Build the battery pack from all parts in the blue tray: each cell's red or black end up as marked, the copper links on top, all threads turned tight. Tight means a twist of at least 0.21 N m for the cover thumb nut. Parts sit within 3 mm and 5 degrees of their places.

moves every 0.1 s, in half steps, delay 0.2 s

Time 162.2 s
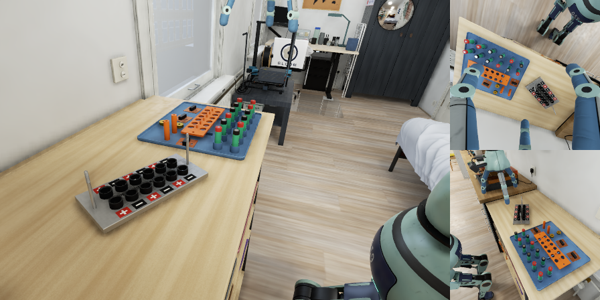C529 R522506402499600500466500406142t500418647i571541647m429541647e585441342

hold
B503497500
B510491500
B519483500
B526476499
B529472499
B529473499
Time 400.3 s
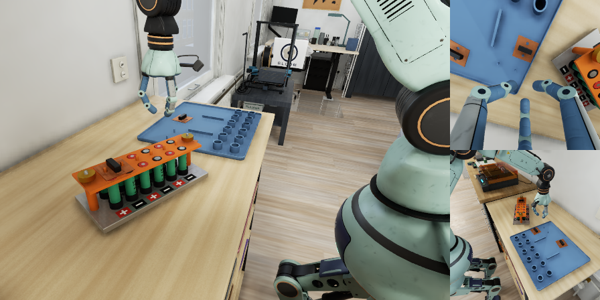C529 R466562416498600499458498409031t500476647i520512647m480512647e537465381

R512520601502534499500
R512522601502534499500
R512528601501534497500
R511532593501532497500
R507538567502524499500
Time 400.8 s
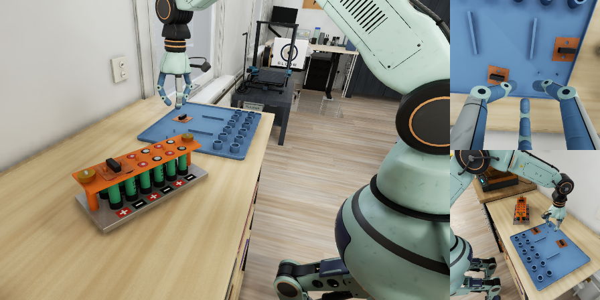C529 R470569447500600499428499430031t500476647i520512647m480512647e534477396

R504540537502516499500
R501530515
R499514504
R500506500501500502500
hold
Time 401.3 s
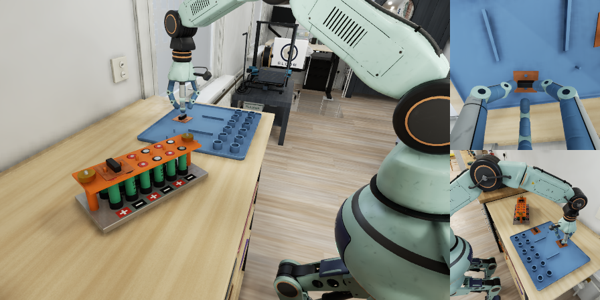C529 R471577458500600500420500440031t500476647i520512647m480512647e532485403

hold
hold
hold
R503510497
R504520494
R503524495
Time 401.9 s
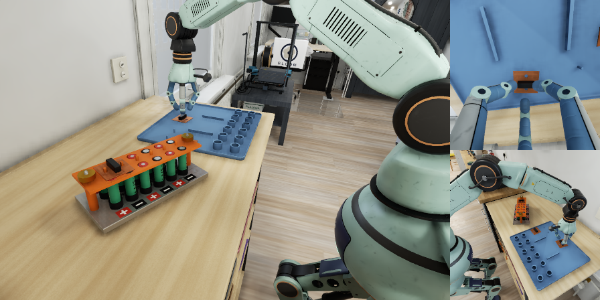C529 R471577458500600500420500440031t500476647i520512647m480512647e532485403

R501522496
R501514497
hold
R500500500
hold
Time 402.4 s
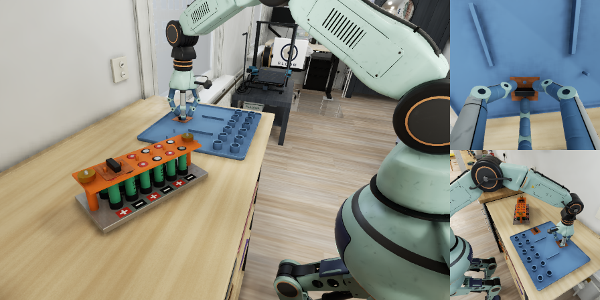C529 R472582456500600500420500440031t500476647i520512647m480512647e531485403

hold
R500502500t500506500i496497500m504498500
hold
R500502500t500506500i496497500m504498500
Rt500506500i495498500m504497500
Rt500506500i495498500m504497500
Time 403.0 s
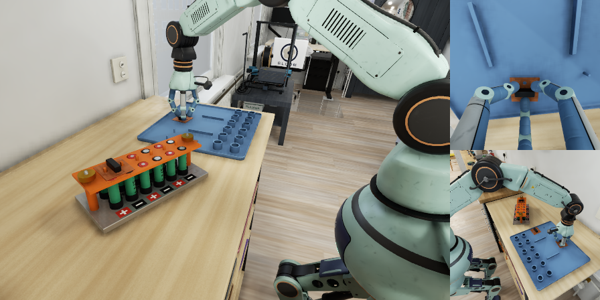C529 R472583456500600500420500440022t500482647i517509647m483510647e531486403

Rt500506500i495498500m502499500
Rt500500499i495497500m500500499
Ri495497499m500500499
Ri494497499
Ri494497499
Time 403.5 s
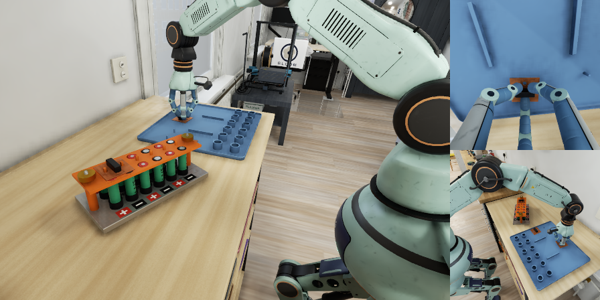C529 R472583456500600500420500440015t500486647i511506647m483510647e531486403

Ri498499499
Rt500503499i495498497m506497498
R500498500
R500492500
R500482500500502500500m505498498
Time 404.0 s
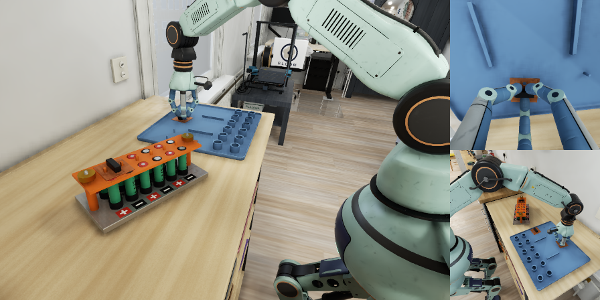C529 R472583456500600500420500440011t500487646i509503646m483509647e531486403

R500476500
R500480500
R500488500
R500494500
hold
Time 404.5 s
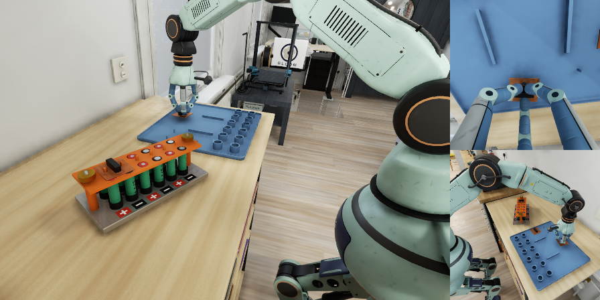C529 R472578456500600500419500441011t500487646i508503646m483509647e532484402

hold
R501482489500494500500
R500466475500486500500
R499458444500474500500
R496460417500466500500
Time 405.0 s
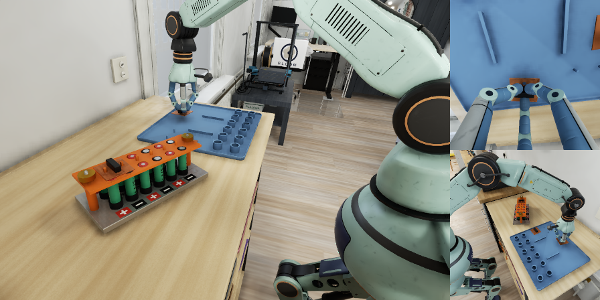C529 R472574454500600500422500437011t500487646i508503646m483509647e533481400

R496464404500462500500
R496470403498462501500
R498472402498464501500
R497474400498462501500
R497476400498462501500
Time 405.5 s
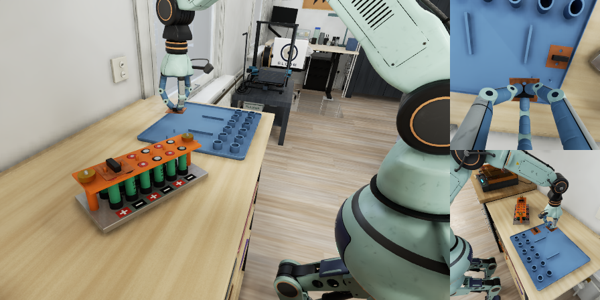C529 R470565429499600500448499415011t500487646i508503646m483509647e537466385

R497478400500462500500
R497478400500464500500
R497478400498464501500
R496480403498462501500
R494480399499462503500
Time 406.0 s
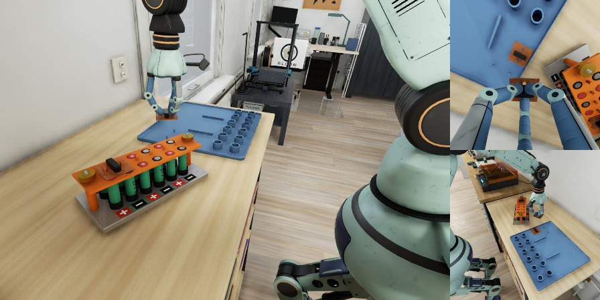C529 R469559401498600500481499402011t500487646i508503646m483509647e543457373

R495482401499464503500
R497486400500462500500
R496490398500462500500
R498498402498464501500
R497512427498472501500
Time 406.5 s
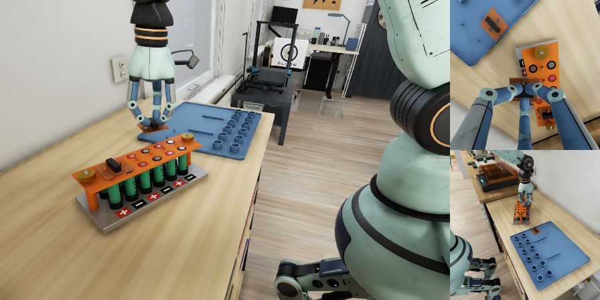C529 R468555370497600499521500402011t500487646i508503646m483509647e546453363

R498526456500482500500
R500526479
R500516494498498501500
hold
hold
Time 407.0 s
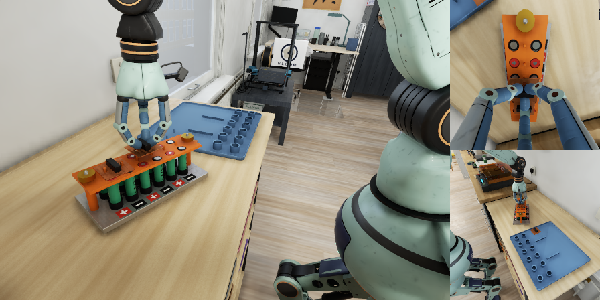C529 R467560361497600499532500405011t500487646i508503646m483509647e545454360

hold
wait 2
R501504502
R499510503
R499512503
R500512500
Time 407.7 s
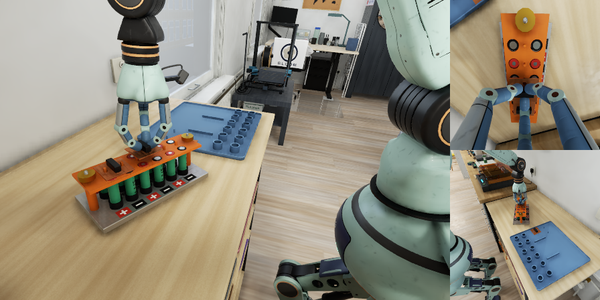C529 R467561362497600498532499405011t500487646i508503646m483509647e544454360

R500512500
R500510500
R500506500
hold
hold
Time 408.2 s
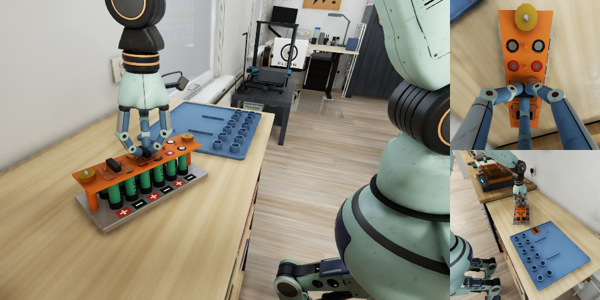C529 R467563362497600498532500405011t500487646i508503646m484509647e543455360

R500500500t500500499i498500498m504499498
R500498500t500496500i503504500m501500499
Rt500491501i509507501m497502500
R500496500t500491501i511508501m496503500
R500488500i509506500
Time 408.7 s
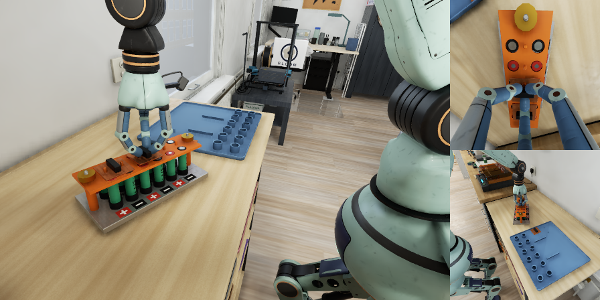C529 R467563362497600498532499405017t500483646i512506646m483509646e543455360

R500482500t500497500i505503500
R501476504500504500500
R504470511500510500500
R509476535500522500500
R514486556499530498500
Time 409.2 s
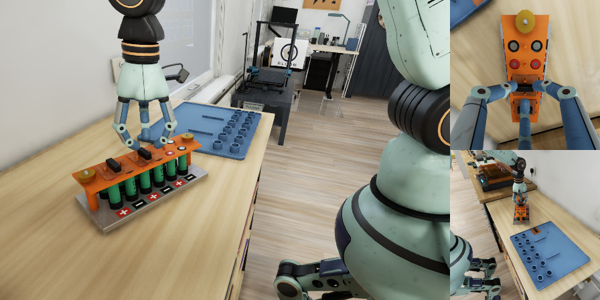C529 R468558363497600499529500404031t500476646i520511646m479512647e546453360

R518496568499534498500
R518504570499536498500
R520508567501536497500
R520512567501536497500
R518514568499536498500
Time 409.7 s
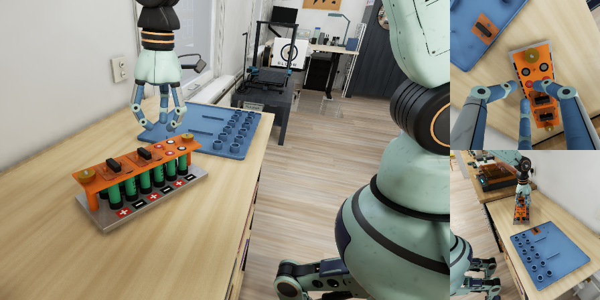C529 R473557380498600499497499400031t500476646i520511646m479512647e548452365

R518516568500536500500
R518518568502536499500
R518520568501536497500
R517524564501536497500
R516530562502536499500
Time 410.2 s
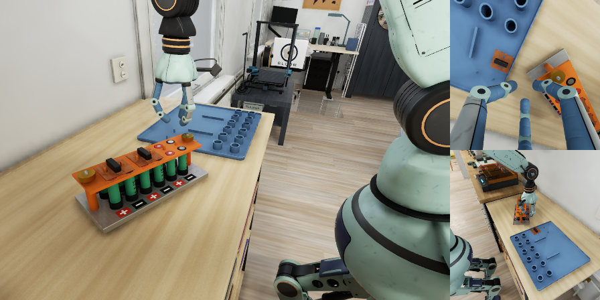C529 R478562401499600499460499408031t500476646i520511646m479512647e547454371

R514538556502536499500
R513546546501534497500
R507546529502526499500
R504542511500516500500
R503528501500508500500
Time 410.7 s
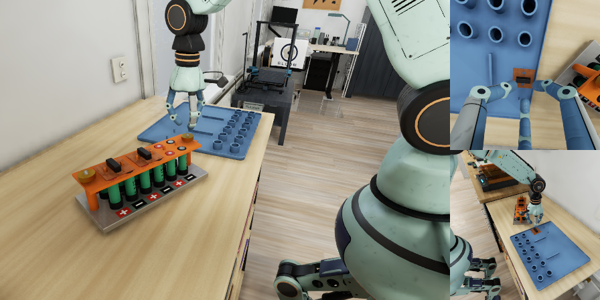C529 R481572413500600500436500423031t500476646i520511646m479512647e543459378

R500516500
hold
hold
hold
hold
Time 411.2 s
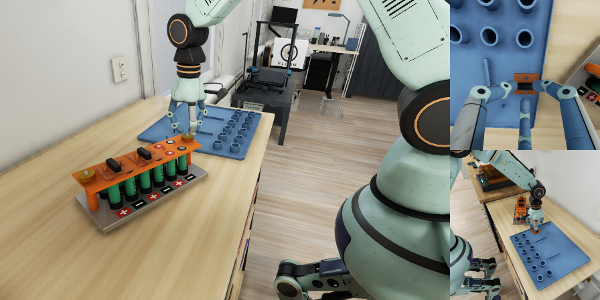C529 R482577413500600500434500425031t500476646i520511646m479512647e541460379

hold
R497512499
R497522497500502500500
R497526497
R499522498500502500500
R499514498
hold
